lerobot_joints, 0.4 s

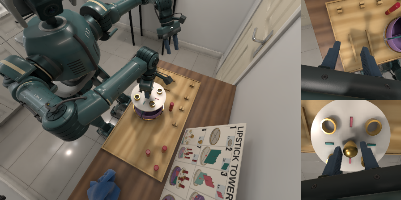R joints 104 12 -93 90 -76 90 63, 430 16 165, 0 0 -100, 26 -97 -1, 37. L joints 98 76 -79 122 -88 79 21, 437 281 211, 42 -21 -88, -45 -89 0, 42. Torso joints 320. Base. Camera 598 -297 701, -23 45 -86, 89 45 0
{"right_j1.pos": 103.8, "right_j2.pos": 12.1, "right_j3.pos": -92.7, "right_j4.pos": 90.4, "right_j5.pos": -76.3, "right_j6.pos": 89.9, "right_j7.pos": 63.1, "right_grip.pos": 34, "left_j1.pos": 98.3, "left_j2.pos": 76.3, "left_j3.pos": -78.8, "left_j4.pos": 122.3, "left_j5.pos": -87.7, "left_j6.pos": 78.9, "left_j7.pos": 20.9, "left_grip.pos": 38, "t1.pos": 320.1, "forward.pos": 0.0, "left.pos": 0.0, "turn_left.pos": 0.0}

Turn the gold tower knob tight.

{"right_j1.pos": 101.5, "right_j2.pos": 12.2, "right_j3.pos": -89.8, "right_j4.pos": 90.6, "right_j5.pos": -78.8, "right_j6.pos": 92.3, "right_j7.pos": 12.7, "right_grip.pos": 34, "left_j1.pos": 98.4, "left_j2.pos": 76.3, "left_j3.pos": -78.7, "left_j4.pos": 122.2, "left_j5.pos": -87.6, "left_j6.pos": 79.0, "left_j7.pos": 20.9, "left_grip.pos": 38, "t1.pos": 319.3, "forward.pos": -0.2, "left.pos": 0.1, "turn_left.pos": 0.0}
